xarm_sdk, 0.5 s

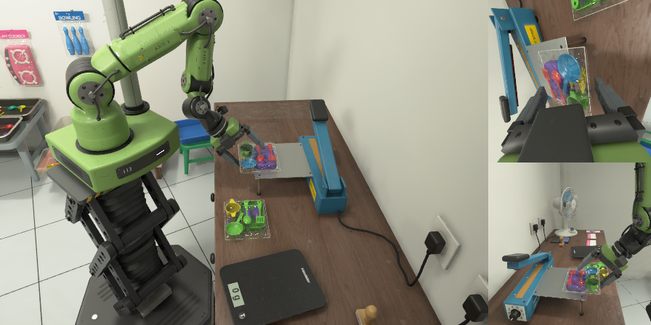R 254 328 106, 48 47 -74, -53 -52 -67, 94. Camera 826 -354 759, -52 60 -61, 76 66 0
arm.set_servo_cartesian([253.6, 328.2, 106.5, -138.1, 0.0, -45.6])
arm.set_gripper_position(847)

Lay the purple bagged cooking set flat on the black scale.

arm.set_servo_cartesian([269.9, 347.0, 91.2, -130.2, 0.0, -45.0])
